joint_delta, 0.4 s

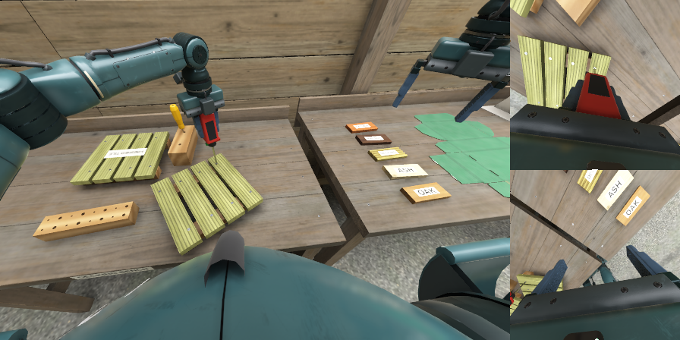R joints 121 72 -98 89 -80 111 -121, 419 -444 318, 1 1 -100, -64 -77 -1, 110. L joints 98 14 -94 62 96 -91 77, 572 78 199, 3 1 -100, 49 -87 1, 42. Torso joints 337. Base. Camera 105 -10 504, 68 -8 -73, -12 -99 0

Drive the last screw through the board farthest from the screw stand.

R498495499494500499498500 L483497492494493513485490 T499 B500500500
